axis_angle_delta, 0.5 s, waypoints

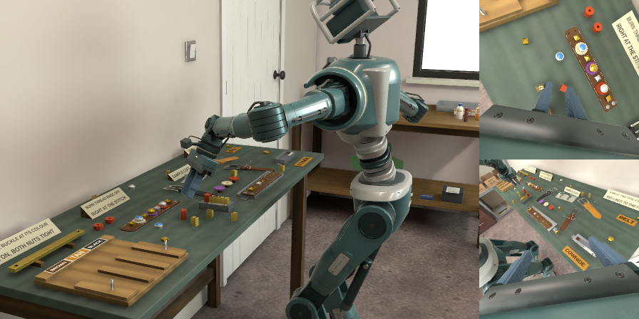R 246 -370 258, 44 65 -62, 83 -56 -1, 110. L 420 410 90, 31 34 -89, 77 -64 3, 27. Base. Camera -356 1813 632, 39 -88 -27, -92 -40 0

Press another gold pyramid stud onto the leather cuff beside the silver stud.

right position: 0.0 0.0 0.0
left position: -1.2 12.1 -1.1; rotation: -0.08 0.10 0.99 16.9
